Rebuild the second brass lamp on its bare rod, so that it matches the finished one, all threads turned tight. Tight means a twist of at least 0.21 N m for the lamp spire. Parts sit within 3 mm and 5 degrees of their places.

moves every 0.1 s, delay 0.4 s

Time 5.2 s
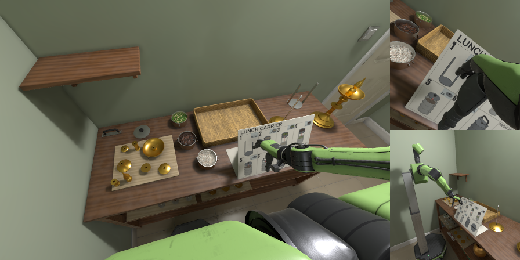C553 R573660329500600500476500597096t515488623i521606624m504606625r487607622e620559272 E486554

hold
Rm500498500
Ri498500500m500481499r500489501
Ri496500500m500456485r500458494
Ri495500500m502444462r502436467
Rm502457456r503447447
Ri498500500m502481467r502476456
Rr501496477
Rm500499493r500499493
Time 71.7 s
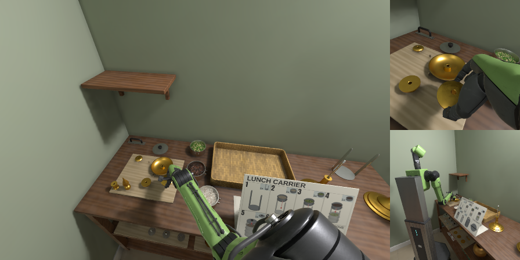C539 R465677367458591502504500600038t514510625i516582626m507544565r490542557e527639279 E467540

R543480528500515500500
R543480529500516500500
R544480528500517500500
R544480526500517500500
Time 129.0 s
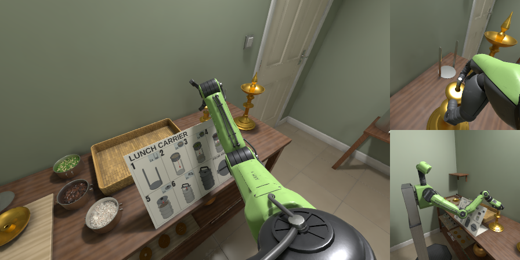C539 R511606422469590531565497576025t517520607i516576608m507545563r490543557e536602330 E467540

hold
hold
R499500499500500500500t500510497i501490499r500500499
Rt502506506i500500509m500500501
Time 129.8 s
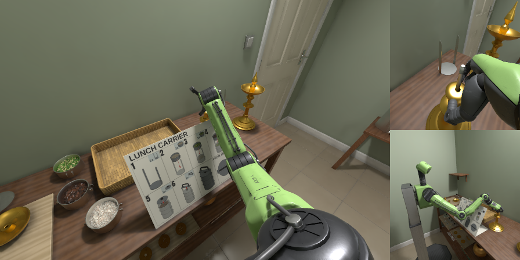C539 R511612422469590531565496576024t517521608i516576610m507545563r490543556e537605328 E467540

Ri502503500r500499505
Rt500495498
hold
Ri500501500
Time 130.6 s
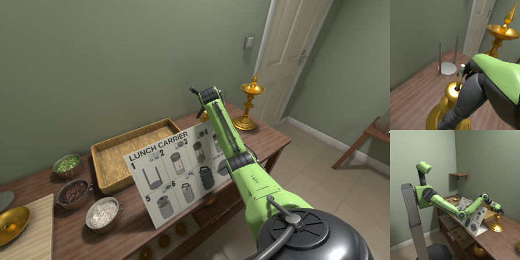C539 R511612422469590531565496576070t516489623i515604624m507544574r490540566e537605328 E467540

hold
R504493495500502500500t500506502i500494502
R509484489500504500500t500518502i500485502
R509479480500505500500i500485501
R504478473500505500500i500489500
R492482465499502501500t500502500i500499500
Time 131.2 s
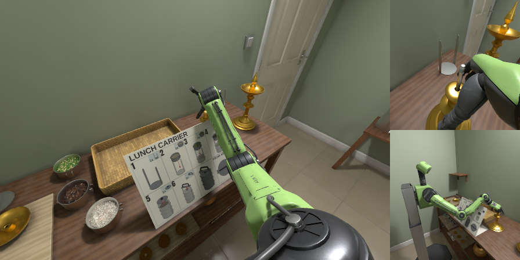C539 R511612422469590531566497575071t515488623i515605624m507544574r490540566e537605328 E467540

R479488460499498502500t500514499i501487500m500500498r500501498
R467494462500492502500t500505500i500497500m499500500r500501500
R459499467500488502500t500511499i500491499m500500498r500500498
R455501472500485502500t499493500i499506499m500500501r500500501
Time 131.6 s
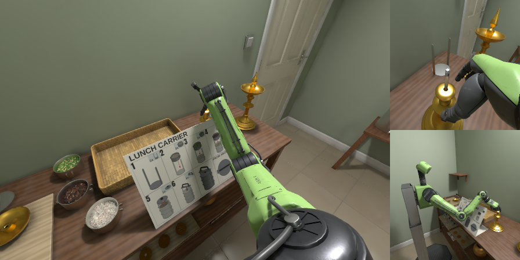C539 R514603413471590533570497571046t516506625i515589626m507544574r490540566e540606327 E467540

R452502474501484502500
R452503475501484503500t500492500i500506500
R452503475501484503500
R453503474500483502500
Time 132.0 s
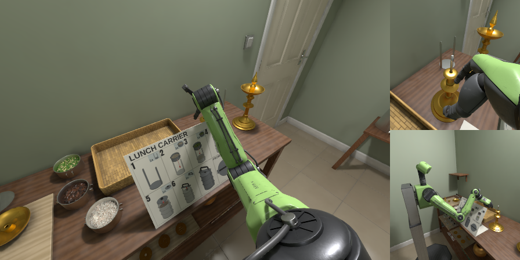C539 R499601397464589530561498579033t515514624i515582625m506544573r490540565e534613322 E467540

R453503473500483502500
R453503473500484503500
R454503473500484503500
R456502473500484502500
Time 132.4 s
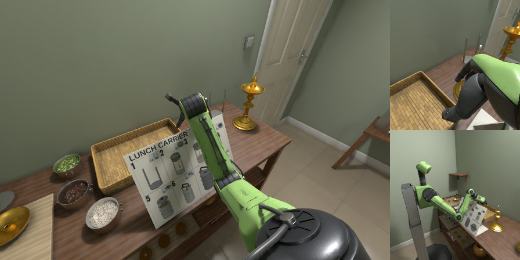C539 R479602386455587521540498591044t515507624i515588625m506544574r490541566e521618316 E467540

R460502475500486502500
R469501481500489502500
R479501486500493501500
R489500493500496501500
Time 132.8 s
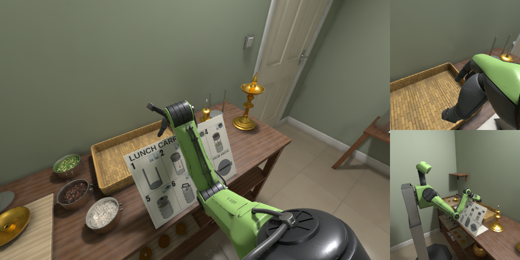C539 R460603374449585510517499599044t515506624i515588625m506544574r490541566e507621308 E467540

R496500497
hold
hold
hold
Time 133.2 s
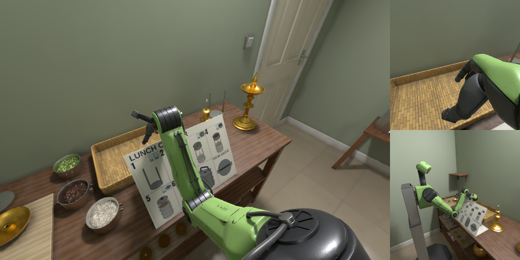C539 R448604366446584502503499600044t515506624i515588625m506544574r490541566e500622303 E467540

hold
R500501500
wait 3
R499500500 B500500502
B500500509
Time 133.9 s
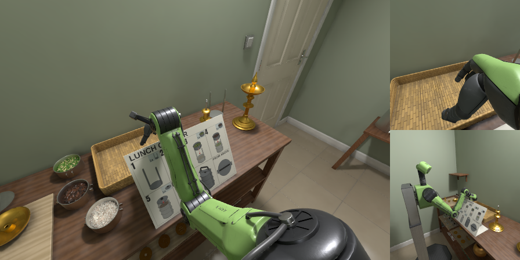C539 R448604366446584502502499600044t515506624i515588625m506544574r490541566e500622303 E467540

B500500521
R499500500 B500500533
R498500500 B500500544
B500500553
B500500561
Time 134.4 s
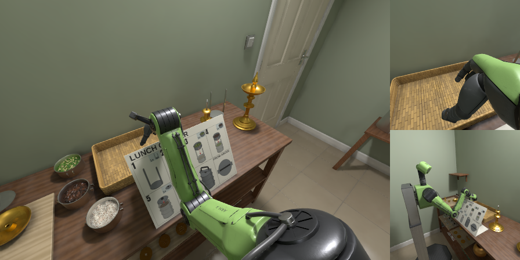C539 R448604366446584502502499600044t515506624i515588625m506544574r490541566e499622303 E467540

B500500567
R499500499500500500500 B500500573
B500500577
B500500579
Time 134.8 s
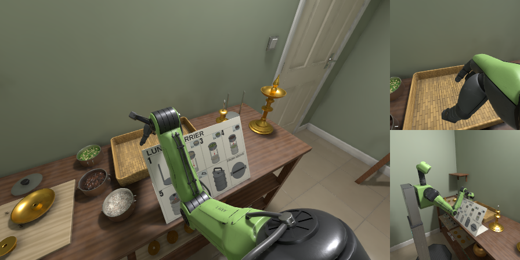C539 R447604366446584502502499600044t515506624i515588625m506544574r490541566e498622303 E467540

B500500580
B500500579
B500500576
B500500571
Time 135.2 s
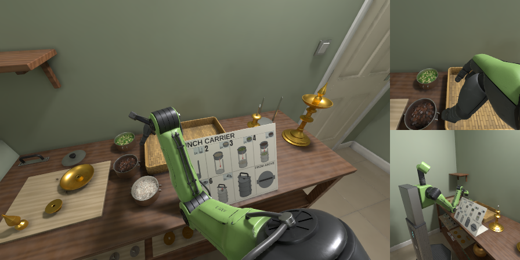C539 R447604366445584501502500600044t515506624i515588625m506544574r490541566e500622303 E467540

B500500565
B500500558
B500500550
B500500540
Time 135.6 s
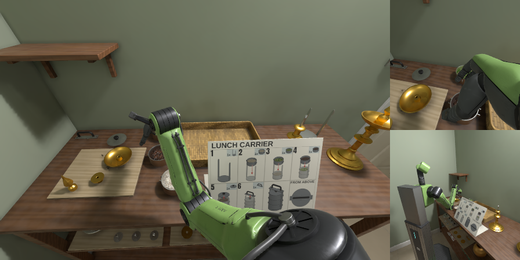C539 R447604366445584501502500600044t515506624i515588625m506544574r490541566e498622303 E467540

R501499500 B500500529
B500500518
R501500500 B500500508
R501500500
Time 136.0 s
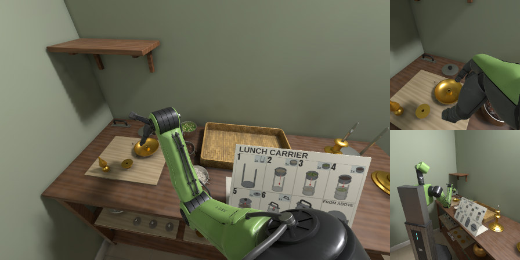C539 R447604366446584501502500600044t515506624i515588625m506544574r490541566e499622303 E467540

hold
hold
hold
R498508502
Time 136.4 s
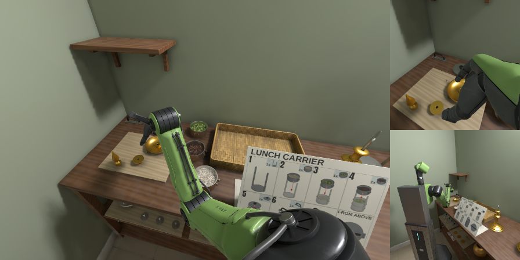C539 R448604366446584502502499600044t515506624i515588625m506544574r490541566e500622303 E467540

R495518506
R493529509
R491537511
R490543512
R490544513
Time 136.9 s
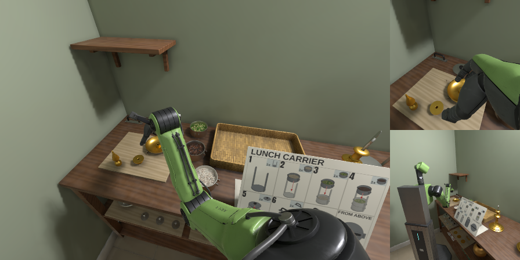C539 R447606367446584502502499600044t515506624i515588625m506544574r490541566e501623302 E467540

R491542512
R492539510
R494529507501500500500
R496520504
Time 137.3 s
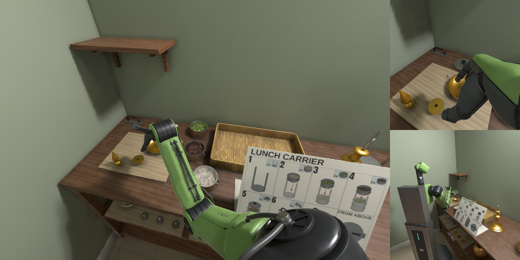C539 R443623372446584501502500600044t515506624i515588625m506544574r490541566e503627297 E467540

R498510502500500500500
hold
hold
hold
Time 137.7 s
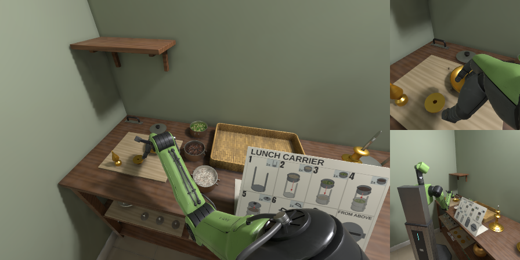C539 R440637375446584501501499600044t515506624i515588625m506544574r490541566e505629294 E467540

R495506500500499500500
R488512500500497500500
R482516500500496500500
R480518499500496500500
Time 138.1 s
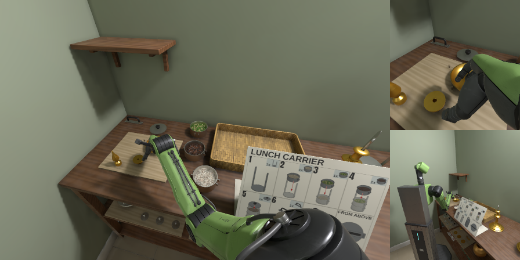C539 R439639376445584501501500600044t515506624i515588625m506544574r490541566e504629295 E467540

R482518499500496500500
R486514499
R490511500501498500500
R493509500
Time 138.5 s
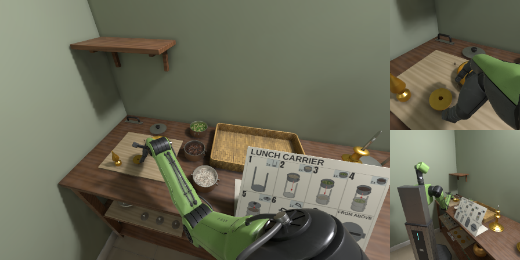C539 R433646375446584498496500600044t515506624i515588625m506544574r490541566e501628294 E467540

R496505500500499500500
hold
R500500500
hold
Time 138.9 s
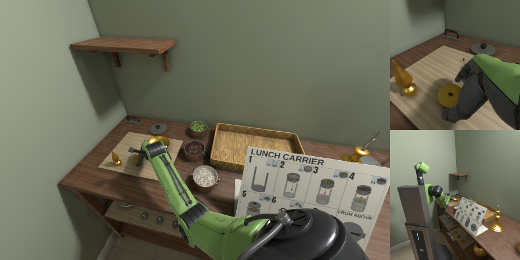C539 R428651375446584497493499600044t515506624i515588625m506544574r490541566e499627294 E467540

Rt500506500i500495500
hold
Rt500506500i500495500
Rt500504500i500495500
Rt500503500i500495500
Rt500503500i500495500
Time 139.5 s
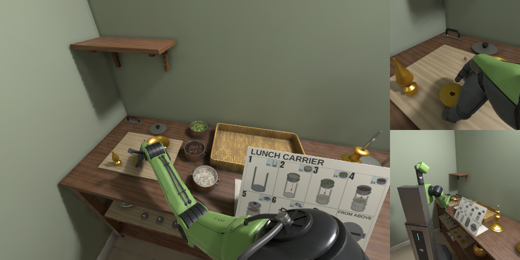C539 R427651375446584497492499600041t515509624i515585625m506544574r490541566e498627294 E467540

Rt500503500i500495500
Rt500502500i500497500
Rt501510499i501490499m500500498r500500498
Rt501518497i502482497m500500497r500500497
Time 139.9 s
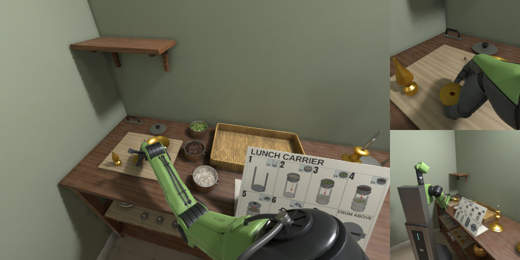C539 R427651375446584497493499600033t515514624i515579625m506544574r490541566e499627294 E467540

R500499500t501520497i502480496
R500493500t501521496i502479495m500500497r500500497
R500484500m500500497r500500497
R502476500t502521496i502479496m500500497
R506470500500501500500m500500497r500501497
R516465502500503500500
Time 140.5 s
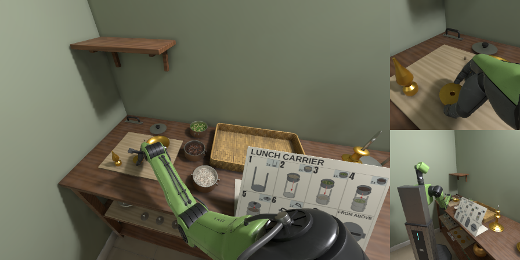C539 R427651375446584496492500600030t515515624i515577625m506544571r490541563e499627294 E467540

R526460503500505500500m500500497r500501497
R532460502500507500500
R534460501500508500500m500500497r500501498
R535460501500508500500
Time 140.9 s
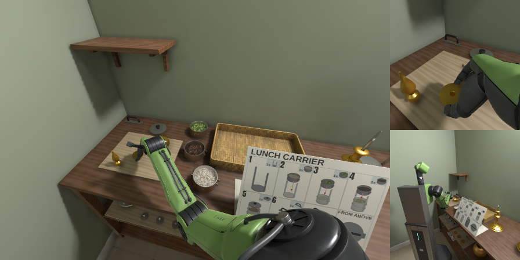C539 R429641375446584497494499600030t514516624i515577625m506544567r490541559e498626295 E467540

R535461501500509500500
R534463500500509500500m500501499r500501499
R531466499500509500500
R524473499500507500500
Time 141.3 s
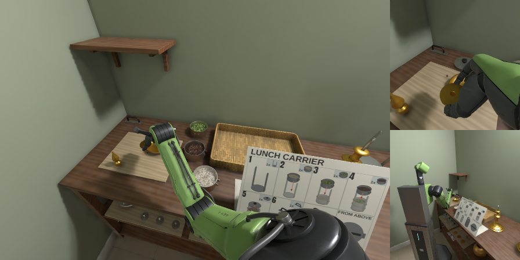C539 R445622377446584504506499600030t514516624i515577625m506544564r490543557e505625301 E467540

R516482500500505499500
R508491500
R502496500
hold
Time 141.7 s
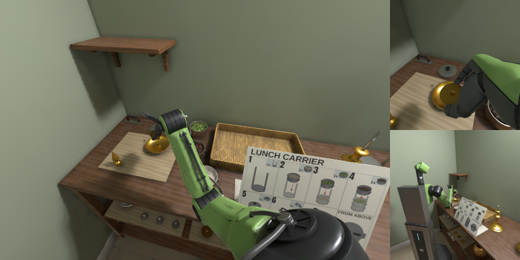C539 R458608377446584511518499598030t514516624i515577625m506545563r490543556e510623307 E467540

hold
R501500499
B500500495
R500499500 B500500485
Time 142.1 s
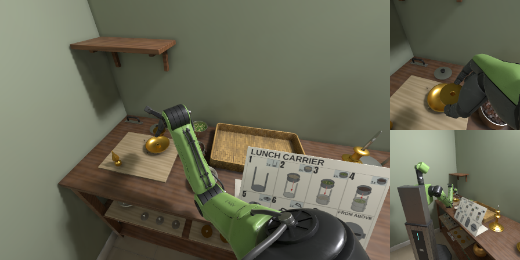C539 R460605377447584512520499598030t514516624i515577625m506545563r490543556e511622309 E467540

B500500472
R501499500 B500500461
B500500452
R501499499 B500500444
R501499499 B500500436
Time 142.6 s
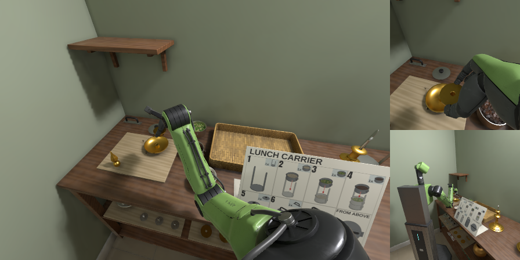C539 R460606377447584512520499598030t514516624i515577625m506545563r490543556e512622309 E467540

R501499499500501500500 B500500430
B500500425
B500500422
B500500421
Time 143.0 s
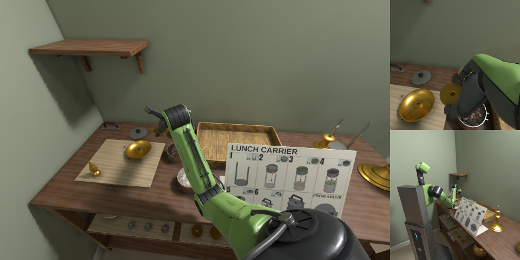C539 R461606377447584512520499598030t514516624i515577625m506545563r490543556e513622309 E467540

R500499500 B500500422
B500500423
B500500427
B500500432
